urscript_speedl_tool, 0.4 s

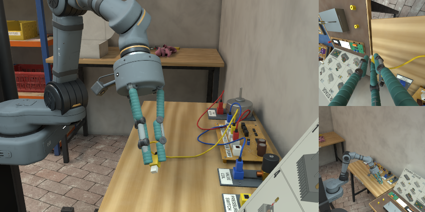R -13 294 528, 17 83 -53, -56 53 64, 21. Base. Camera 406, 0 34 94, 100 -1 0

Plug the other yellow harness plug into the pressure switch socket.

speedl(in_tool([-0.060, -0.065, -0.011, -0.23, -0.24, 0.65]), a=5)
rq_move(231)
set_base([0.000, 0.000, 0.000])
